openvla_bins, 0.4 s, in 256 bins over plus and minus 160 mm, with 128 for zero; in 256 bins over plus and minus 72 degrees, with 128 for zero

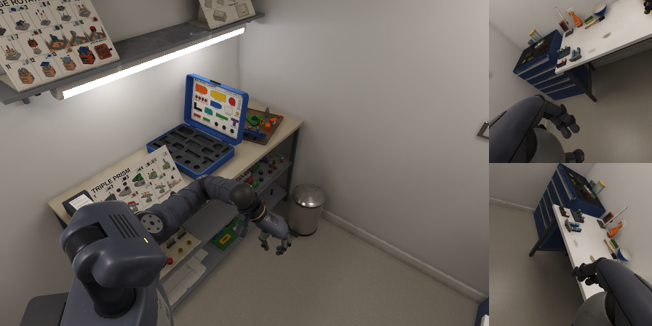R 186 546 710, -2 77 64, 99 -8 14, 96, tips 15 -12 123, 21 106 124, 4 106 125, -13 107 122, -28 104 102. L 87 263 951, -3 77 64, -98 -14 13, 21, tips 15 -29 125, 24 -65 125, 7 -65 125, -10 -41 66, -21 -39 60. Base. Camera 1192, 2 -77 -64

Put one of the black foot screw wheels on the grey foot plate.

128 128 128 128 128 128 255 128 128 128 128 128 128 128 128 128 128 128 128 128 128 128 128 128 128 128 128 128 57 128 128 128 128 128 128 128 128 128 128 128 128 128 128 128 211 138 153
